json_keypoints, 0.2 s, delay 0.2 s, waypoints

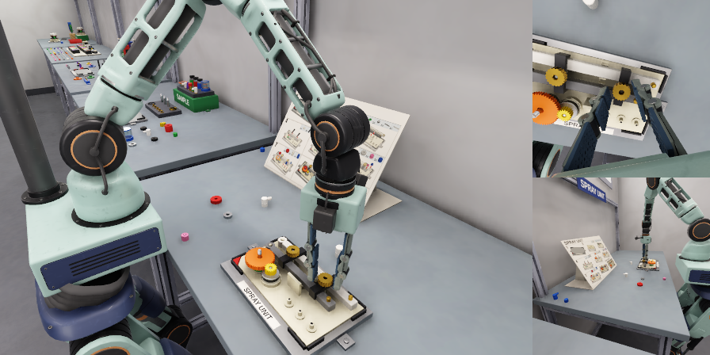R 324 -327 68, -1 0 -100, 48 -88 0, 37. Base. Camera -28 -667 525, 48 74 -47, 83 -55 -1
{"arm": {"points": [325.1, -327.6, 187.6, 310.5, -302.6, 67.7, 337.9, -352.4, 67.5]}, "base": [0.0, 0.0, 0.000]}

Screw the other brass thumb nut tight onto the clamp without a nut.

{"arm": {"points": [325.6, -328.0, 187.9, 318.4, -320.4, 68.0, 331.2, -335.8, 67.9]}, "base": [0.1, 0.2, 0.000]}
